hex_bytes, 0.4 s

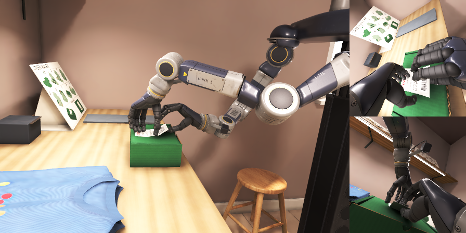R -24 219 816, -87 41 -28, -43 -90 0, 29, tips 14 22 124, 21 65 125, 4 66 125, -13 66 121, -28 68 110. L -70 238 787, 5 100 -6, 71 -8 -70, 54, tips 15 -12 124, 21 -80 126, 4 -81 125, -13 -81 122, -28 -83 109. Base. Camera 331, 2 23 97, 100 -7 0

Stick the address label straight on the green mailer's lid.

8048227F3800800800C3380883C7FF80080080080080080080080080080080080080080080080080080062C8008008007FE7F17EF800800800800800800800800800800800800
